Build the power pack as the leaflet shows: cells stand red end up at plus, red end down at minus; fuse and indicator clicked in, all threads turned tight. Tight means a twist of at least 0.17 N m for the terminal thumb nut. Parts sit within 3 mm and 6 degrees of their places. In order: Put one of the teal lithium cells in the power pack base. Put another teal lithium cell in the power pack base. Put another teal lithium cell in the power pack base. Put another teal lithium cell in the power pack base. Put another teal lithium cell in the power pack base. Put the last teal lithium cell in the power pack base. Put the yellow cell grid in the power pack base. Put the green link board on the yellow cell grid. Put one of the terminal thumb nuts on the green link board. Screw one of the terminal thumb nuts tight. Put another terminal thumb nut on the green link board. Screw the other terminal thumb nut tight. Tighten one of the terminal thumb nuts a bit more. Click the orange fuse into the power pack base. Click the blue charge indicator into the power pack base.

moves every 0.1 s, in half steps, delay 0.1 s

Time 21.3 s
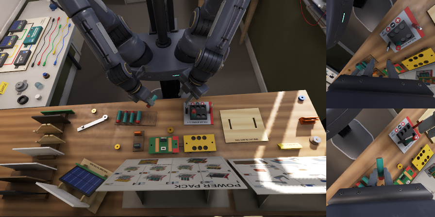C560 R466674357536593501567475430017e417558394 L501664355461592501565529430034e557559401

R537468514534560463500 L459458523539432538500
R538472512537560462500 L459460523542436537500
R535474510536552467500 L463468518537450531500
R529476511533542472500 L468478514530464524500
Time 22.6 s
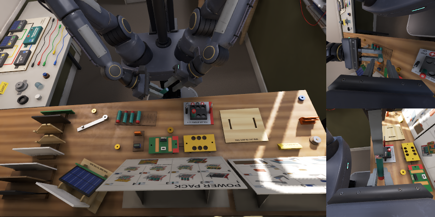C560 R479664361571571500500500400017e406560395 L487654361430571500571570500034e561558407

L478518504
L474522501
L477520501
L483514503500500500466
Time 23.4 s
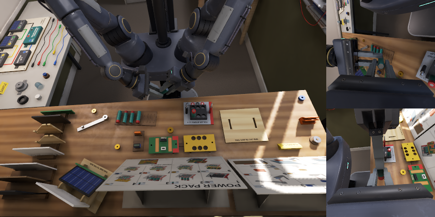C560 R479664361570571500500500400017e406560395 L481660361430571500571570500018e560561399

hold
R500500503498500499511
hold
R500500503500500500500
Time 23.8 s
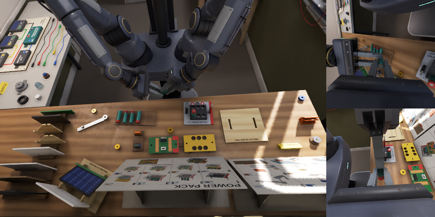C560 R479664361571571500500499400017e405560395 L481660361430571500571570500017e560561398

hold
hold
R499498502
hold
R494492501
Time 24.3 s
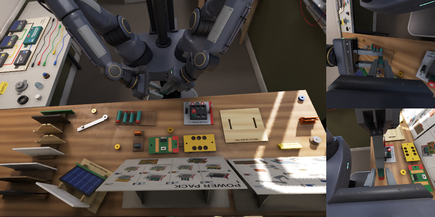C560 R479664361571571500501500400028e405560395 L481660361430571500571570500017e560561399

R487488501 L500498503
R476486503495494504500 L505492503
R466488500489486509497 L512488501497502500500
R458498497478474517500 L523486499492508494500
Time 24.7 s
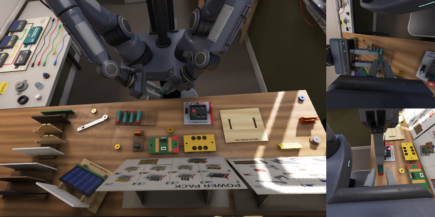C560 R476662361570571500502498400028e405559398 L482660361430571500571570500017e560561399

R453514494470462525500 L534486497485516490500
R450532491463448535500 L541490495474530481500
R449544488459438540500 L546496494465544473500
R449548488464430540500 L549498490462554468500
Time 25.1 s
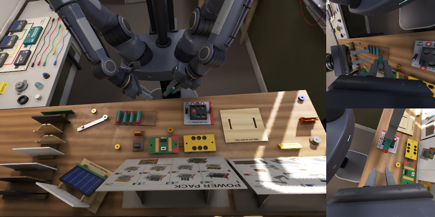C560 R466665359556583501532480407025e406557402 L488657360436576500575564482017e560558405

R451548490468428541500 L550500489463560466500
R449548488474426540500 L550502484466564466500
R449544488479426539500 L549504483470568464500
R454538489486432537500 L548508480474570464500
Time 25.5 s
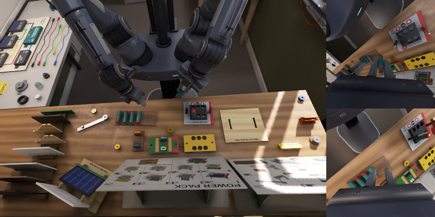C560 R455676356527596502581478445025e412558395 L500657357457590501568533435017e558556409

R461532492490442532500 L551510477478570465500
R472522495494458523500 L553514477483568466500
R482514497497474515500 L552520478489564467500
L546520481493554473500
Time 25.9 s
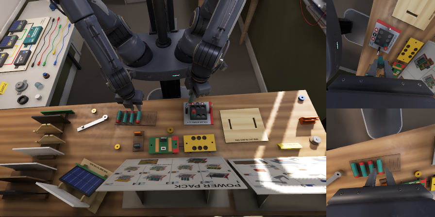C560 R446684354502600500599498489025e420560390 L512661351487599501523504403017e556557405

R499500502499498502500 L536520487495540479500
L522516493498522489500
R499498502500500500500 L510512500500508497500
L502506501498502499500
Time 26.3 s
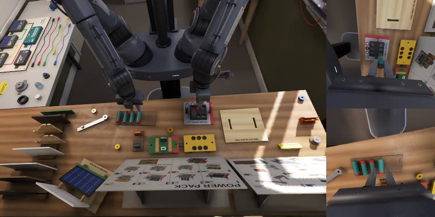C560 R445684353500600499600500492025e422560389 L519665348500600500498500400017e555559400

hold
R500500503
hold
L500498503
hold
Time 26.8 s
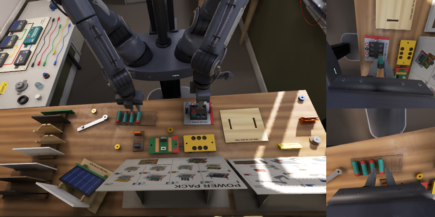C560 R445684353500600500600500492025e422560389 L519665348500600500497500400017e555559399

hold
L502498501
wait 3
R499504502 L499504502
R500510500 L499514502
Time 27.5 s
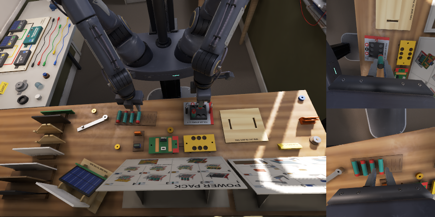C560 R445684353500600500600500492025e422560389 L520665348500600500497500400017e555559399

R500520500 L499528502
R501528498 L499540502
R501534498 L498550503
R500536497 L500556503
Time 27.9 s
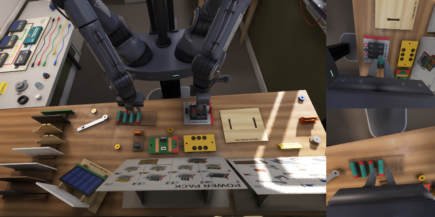C560 R446689353500600500600500492025e424562385 L519671348500600500497500400017e554561395

R500534500 L499550502
R500530503 L500542503
R499522502 L500528503
R499516502 L499520502
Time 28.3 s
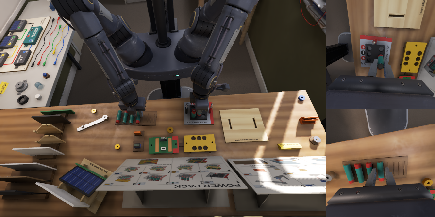C560 R446696352500600500600500492025e427566379 L519683348500600500497500400017e552565387

R499510502 L499514502
R499504502 L499510502
L499506502
R500500503
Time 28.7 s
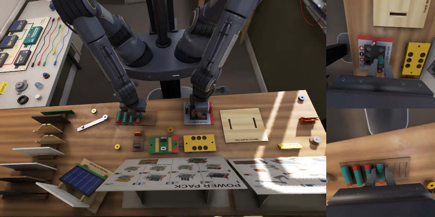C560 R446699352500600500600500492025e428568377 L519686348500600500497500400017e551566385

R500500503500500500475 L499508502
hold
hold
hold
R500498500
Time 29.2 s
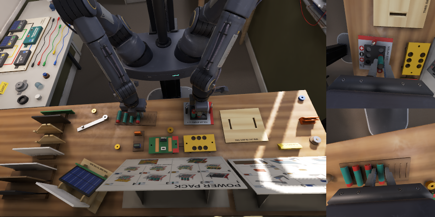C560 R446699353500600500600500492025e429568377 L519686348501600500497500400017e551566384

hold
hold
hold
L502502504
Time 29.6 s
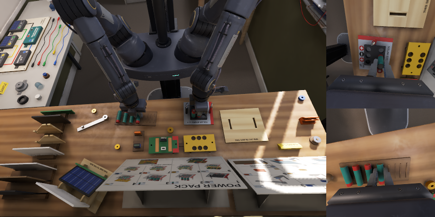C560 R446699352500600500600500492017e429568377 L519686348500600500497500400017e551566384

L500494503
L500490503
hold
L499494502
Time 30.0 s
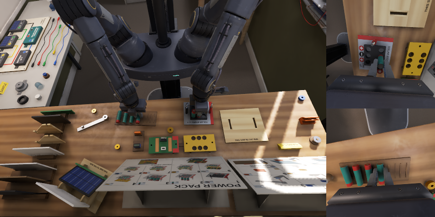C560 R446699352500600500600500492017e428568377 L519687348500600500497500400017e552566384

L499498502
L499502502
L499506502
hold
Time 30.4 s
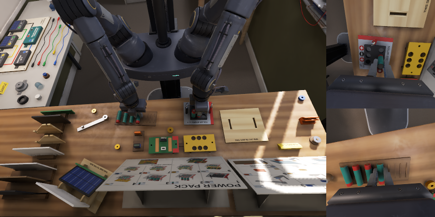C560 R446699352500600500600500492017e429568377 L519686348500600500497500400017e551566384

L499502502
hold
hold
hold
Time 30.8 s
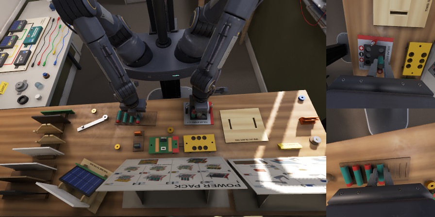C560 R446699352500600500600500492017e429568377 L519687348500600500497500400017e551566384

L502506501
L502514501500500500510
L499512502
hold
hold
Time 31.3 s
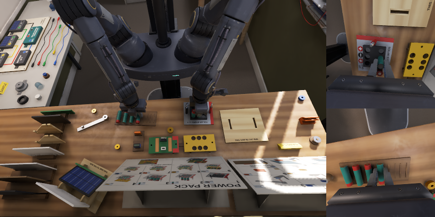C560 R446699352500600500600500492017e429568377 L519689348500600500497500400017e551567382

L500498503
hold
hold
R499494502 L499494502
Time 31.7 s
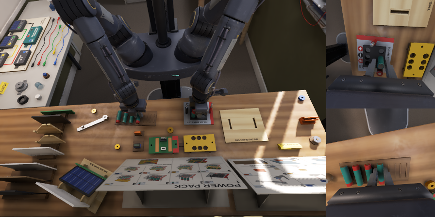C560 R446699352500600500600500492017e429568377 L519689348500600500497500400027e551567382

R500484503 L499486502
R505468503500496500500 L499470502499500502500
R509452504500490497500 L498456503500496503507
R523438509498478489500 L491448506501486508500
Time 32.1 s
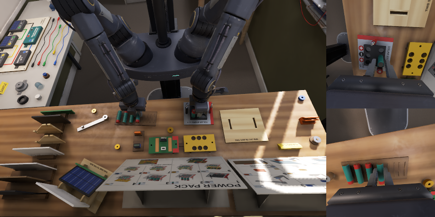C560 R446696353500600500600500494017e427566380 L519686348500600500497500400027e552566385

R538432512497464480500 L481444509502474514500
R551436514494446474500 L470448515505456521500
R558448515490434469500 L463456518509444526500
R558460512484430467500 L459460520512436531500
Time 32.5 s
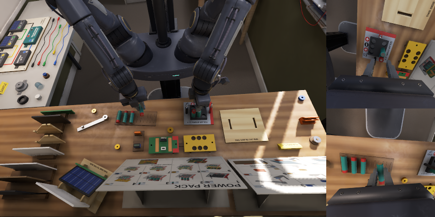C560 R454682355514599499597487521017e415561390 L515675350489599501518502402034e555561394

R555470510478428465500 L456462520516432533500
R553476511474428464500 L455462522522434535500
R550480513470430464500 L453462521526436533500
R547476514462430463500 L452460522530436534500
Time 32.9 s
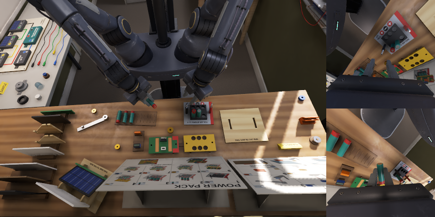C560 R466675357539592499566473570017e401564391 L506666354465594501560523423034e559559402

R544472514460436464500 L455462522534440534500
R540468513460442467500 L456462520537442534500
R532464510464452472500 L456464520538446532500
R520468510473466479500 L460472518533456526500
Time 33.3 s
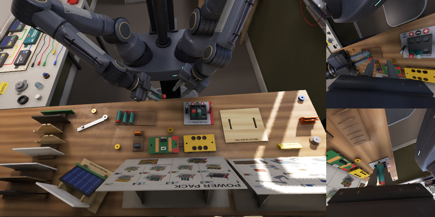C560 R476669360562578499518487597017e385575389 L496658358442582501577555467034e561558407

R513478507482480487500 L469482512525470520500
L479492509515482513500
R502496501498498499500 L488500506508492506500
R500498503
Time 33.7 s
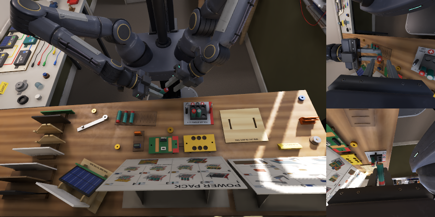C560 R479664361570571500500500600017e378581389 L489654360430572500572569497034e562558408

L499500502
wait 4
R500500503
hold
hold
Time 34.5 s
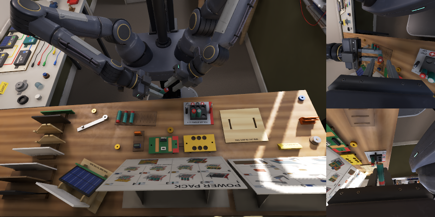C560 R479664361571571500500500600017e378581389 L488654361430571500571570500034e562558407

hold
L493506503
L486512502499500502500
L479520502
L474522501
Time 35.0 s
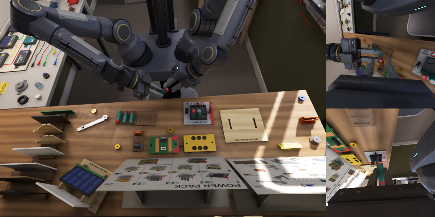C560 R479664361571571500500500600017e378581389 L486656361429571500571571500034e562559405

L479520502
L486514502500498500466
L493506503
hold
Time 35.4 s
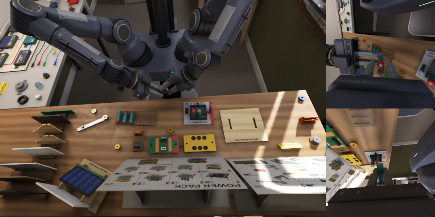C560 R479664361571571500500500600017e378581389 L482660361429571500571571500034e561561399

hold
hold
hold
R500500503500500500511
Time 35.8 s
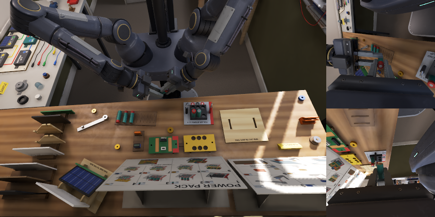C560 R479664361571571500500500600017e378581389 L481660361429570499570571501017e561562399

hold
hold
hold
hold
hold
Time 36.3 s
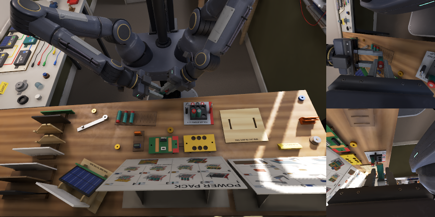C560 R479664361571571500500500600028e378581389 L481660361429571499571571500017e561562399

R500498500
R494494501
R489488502
R479484502503504502500 L503494502
R467484498508510506497 L512488501498502499500
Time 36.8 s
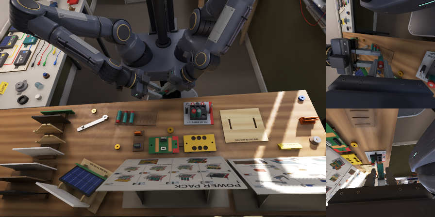C560 R477663361570571500500500600028e377580390 L482660361429570500570571500017e561562399

R457494494518522513500 L524486500492510494500
R454506492528532520500 L536486498485518490500
R449522488535546527500 L548490495474530481500
R446536486538556532500 L556496491465542473500
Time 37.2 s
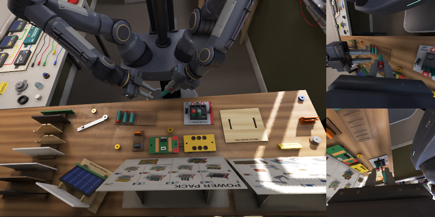C560 R469662359564577499516488598025e379574398 L486658360432573500573568491017e561559404

R442542485539562535500 L560498489462554468500
R444540485534564534500 L558500487463562466500
R444538485530568534500 L558502485466564466500
R442540485526572536500 L559504483468568462500
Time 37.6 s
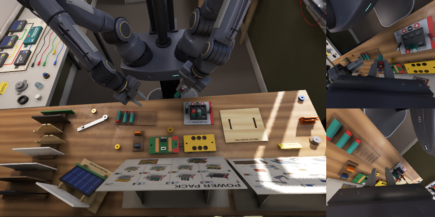C560 R455672355539592499567472569025e391565397 L501657357454589501571538440017e560557409

R443538484520572537500 L558506480472568463500
R444538485516572536500 L559510476478570465500
R449534488511566530500e545500471 L562516475484570464500
R457528489506556526500e539502473 L562520475487566466500
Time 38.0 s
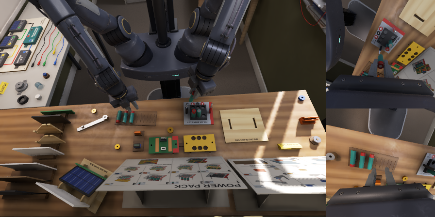C560 R444680352516599499595485526025e403562392 L512659353477597501541511409017e559557408

R467520494503540520500 L553520481493554473500
R480512498502526514500 L544520487497540480500
L526516494498524489500
R497500500499504502500 L511512498499510494500
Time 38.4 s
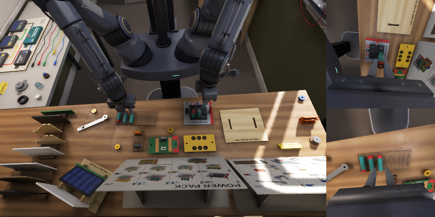C560 R437685350500600500600500493025e409563388 L525664348498600501499501400017e558559402

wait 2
R500498503
hold
R500500503 L500500503
R500504503 L500504503
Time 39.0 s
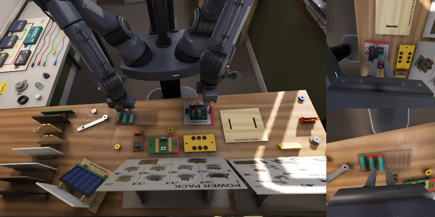C560 R437685350500600500600500492025e410563388 L525665348500600500497500400017e558559401

R500510500 L499512502499500502500
R500520500 L499528502
R500528500 L499540502
R500534500 L499550502
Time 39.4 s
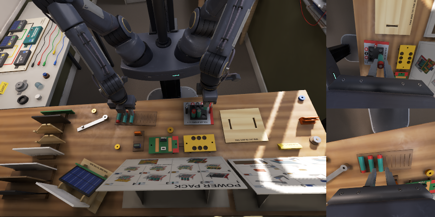C560 R437687350500600500600500492025e411564386 L525669348499600500497500400017e558560399

R500536500 L500554503
R500532500 L500550503
R499528502 L500542503
R500522503500500500500 L499530502
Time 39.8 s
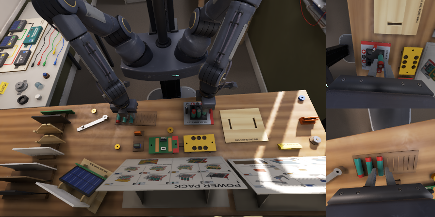C560 R437695349500600500600500492025e413568379 L525681348499600500497500400017e557564390

R500516503 L499522502
R499510502 L500514503
R499506502 L500508503
L499504502
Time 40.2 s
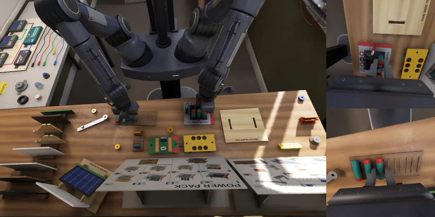C560 R437699349500600500600500492025e415570376 L525686348499600500497500400017e556566386

L499502502
hold
hold
R502498501500500500475
hold
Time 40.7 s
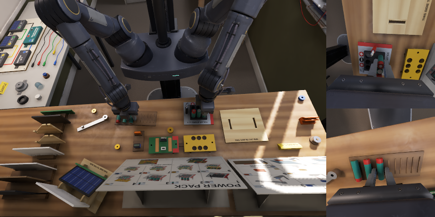C560 R437699349500600500600500492025e415570376 L525687348499600500497500400017e556567386

hold
hold
hold
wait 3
L500508503
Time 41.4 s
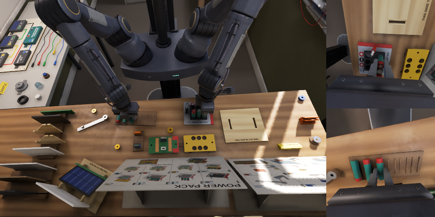C560 R437699349500600500600500492017e415570376 L525687348499600500497500400017e556567386

L500516503500500500510
L499512502
hold
hold
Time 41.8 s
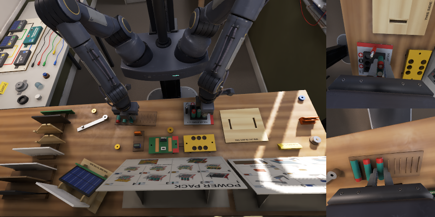C560 R437699349500600500600500492017e415570376 L525689348499600500497500400017e555568384

hold
R499494502 L500492503
R500486503 L500482503
R502470504500502500500 L498466503499498502500
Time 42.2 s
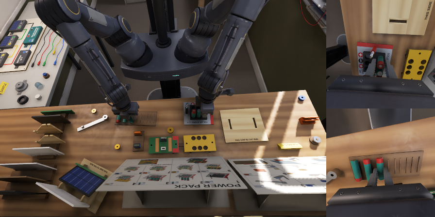C560 R437699349500600500600500492017e415570376 L525689348499600500497500400027e555568384

R507454505500506497500 L492452504501492506507
R518440506501518491500 L483442507502478511500
R532434510503530482500 L472440512504462518500
R548438515506546475500 L457444519509444526500
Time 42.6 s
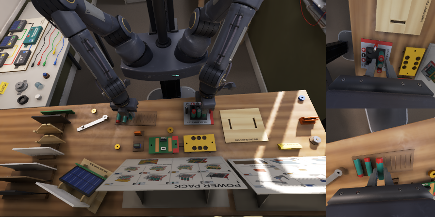C560 R439690350503600500599497486017e412565383 L523680348495600500505500400027e558564392

R559446520510560468500 L445452522513430534500
R567454523516566464500 L438456525518424537500
R571460524518566464500 L437456524524424539500
R577464526524568463500 L435454525531424539500
